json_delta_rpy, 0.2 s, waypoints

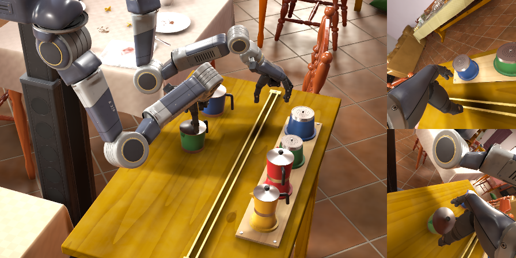R 287 110 108, 0 0 -100, -55 84 0, 96, tips 15 -9 124, 24 103 125, 6 102 126, -10 40 66, -21 39 60. L 483 300 113, 0 0 -100, -88 -48 0, 80, tips 15 1 124, 24 -94 126, 6 -94 125, -10 -40 66, -22 -39 59. Base. Camera 825 -1300 1159, -29 76 -59, 93 36 0

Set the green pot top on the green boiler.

{"right": {"position": {"x": 0.0, "y": 0.1, "z": -19.4}, "thumb": {"thumb_x": 0.1, "thumb_y": 0.0, "thumb_z": 0.6}, "index": {"index_x": -0.1, "index_y": 0.0, "index_z": 0.2}, "middle": {"middle_x": 0.0, "middle_y": 0.2, "middle_z": 0.0}, "ring": {"ring_x": 0.0, "ring_y": 0.1, "ring_z": 0.0}, "little": {"little_x": 0.3, "little_y": -0.1, "little_z": 0.1}}, "left": {"position": {"x": -0.1, "y": -0.1, "z": 0.1}, "thumb": {"thumb_x": 0.0, "thumb_y": 0.4, "thumb_z": 0.2}, "middle": {"middle_x": 0.0, "middle_y": 0.2, "middle_z": 0.0}, "ring": {"ring_x": -0.1, "ring_y": 0.0, "ring_z": -0.4}, "little": {"little_x": 0.8, "little_y": -0.6, "little_z": 0.2}}, "base": {"forward": 0.1, "left": 0.0, "turn_left": 0.0}}
